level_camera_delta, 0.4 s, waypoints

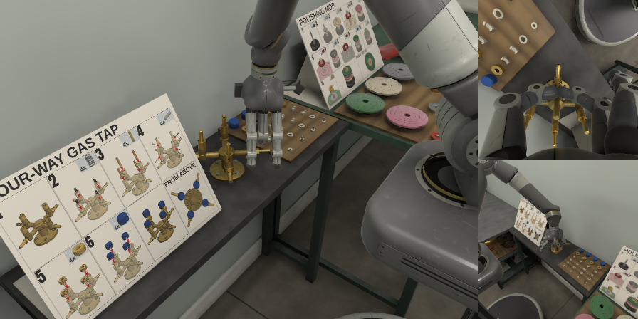R 44 626 904, -6 100 -1, 12 0 -99, 0, tips 0 -12 157, 30 100 174, 0 7 160, -30 101 174. Base. Camera 727, 0 61 79, 100 0 0

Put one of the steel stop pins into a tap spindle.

R498498501501501495500t500502499i500500499m500495498r500500500 B500500500
